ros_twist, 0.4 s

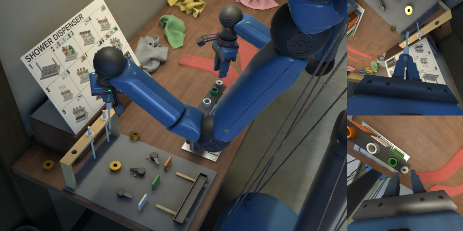R 359 -162 1002, 6 1 -100, 73 -68 3, 32. L 545 250 1130, 34 -33 -88, 77 64 6, 11. Base. Camera -10 925 1910, 32 -63 -71, -89 -46 1

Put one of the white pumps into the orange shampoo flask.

right_twist: {linear: {x: 0.000, y: 0.000, z: 0.000}, angular: {x: 0.00, y: 0.00, z: 0.00}}
right_gripper: {position: 0.032}
left_twist: {linear: {x: -0.172, y: -0.207, z: -0.019}, angular: {x: -0.03, y: 0.01, z: -0.12}}
left_gripper: {position: 0.000}
cmd_vel: {linear: {x: 0.000, y: 0.000}, angular: {z: 0.000}}
